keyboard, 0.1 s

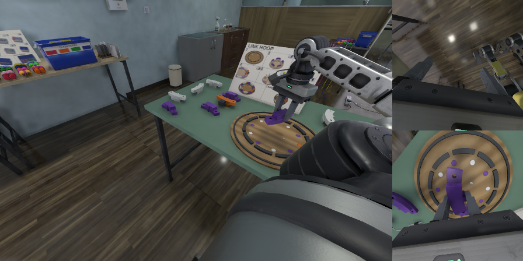R 312 297 450, 0 100 0, -42 0 91, 35. L -460 287 -97, 0 100 0, 99 0 15, 110. Base. Head -46 40. Camera 430, 0 64 77, 100 0 0

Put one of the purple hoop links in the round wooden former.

R> x35 B -15 0 0.0
